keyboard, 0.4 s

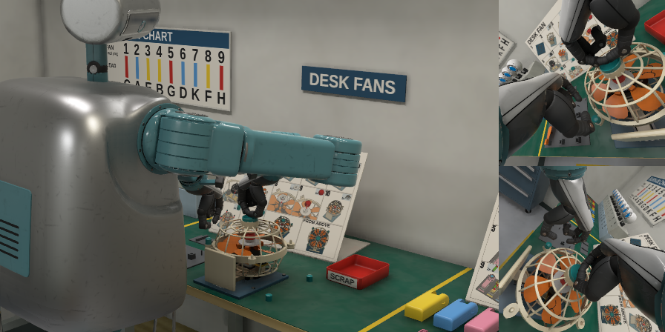R 9 529 1677, -1 100 1, -54 -1 84, 0, tips 18 40 105, 20 49 106, 7 45 63. L -87 555 1686, 1 100 0, -34 0 -94, 15, tips 17 -26 107, 17 -68 108, 7 -43 74. Base. Camera 1478, 0 23 97, 100 -1 0

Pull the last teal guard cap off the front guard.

L> a5 f12 s11 q4
